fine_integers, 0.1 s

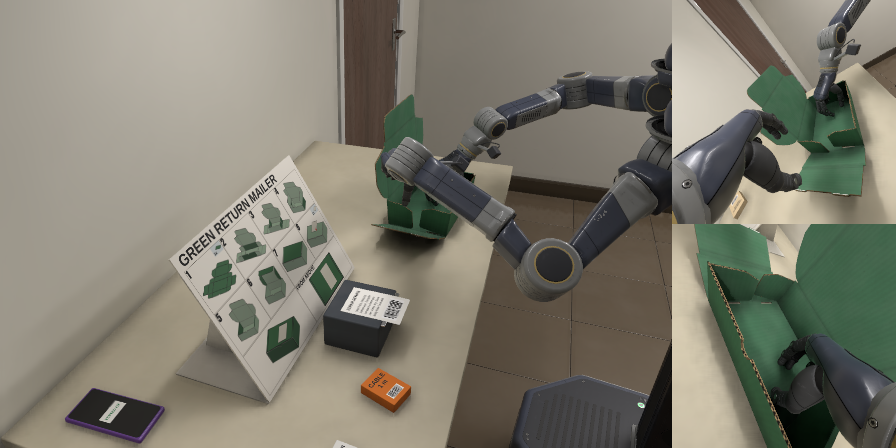R 558 -75 17, 0 1 -100, 81 59 1, 35, tips 14 22 123, 23 72 125, 6 73 125, -10 41 64, -21 39 58. L 575 202 181, 18 -35 -92, -40 83 -39, 65, tips 14 -7 125, 23 -87 125, 6 -87 125, -10 -40 66, -22 -39 59. Base. Camera 202 1236 742, 40 -76 -51, -89 -46 -2
55825,-7521,1681,-14161,-28022,-148,3546,1437,2222,12337,2327,7197,12501,613,7340,12463,-977,4084,6429,-2132,3944,5824,57487,20153,18065,-6612,29091,-5866,6525,1450,-689,12458,2349,-8715,12534,646,-8713,12521,-1004,-4028,6600,-2170,-3940,5939,0,0,0

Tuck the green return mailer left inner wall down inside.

55608,-7777,65,-14168,-28014,71,3794,1532,2087,12429,2331,7336,12528,615,7305,12524,-979,4081,6436,-2104,3948,5834,56005,24129,15531,-7173,29093,-4642,7748,1501,43,12456,2348,-9392,12532,646,-9392,12520,-1005,-4027,6608,-2147,-3950,5938,-3,5,-1
